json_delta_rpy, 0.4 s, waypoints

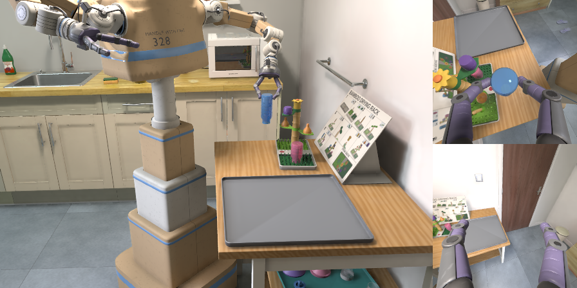R 367 -417 558, 87 40 -29, 42 -91 1, 126, tips 0 -74 146, 0 74 147. L 336 297 266, 34 -58 -74, -86 -51 0, 43, tips 0 29 146, 0 -30 146. Base. Camera 1305 -1003 713, -65 66 -38, 72 70 -2

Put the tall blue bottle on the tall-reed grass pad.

{"right": {"position": {"x": 0.4, "y": 0.0, "z": -0.2}}, "left": {"position": {"x": 20.8, "y": 87.8, "z": 8.2}, "rotation": {"roll": 0.0, "pitch": 0.1, "yaw": 6.2}, "grip": 0.22, "thumb": {"thumb_x": 0.0, "thumb_y": -10.2, "thumb_z": -2.3}, "index": {"index_x": 0.0, "index_y": 14.9, "index_z": -3.2}}, "base": {"forward": 0.0, "left": 0.1, "turn_left": 0.0}}
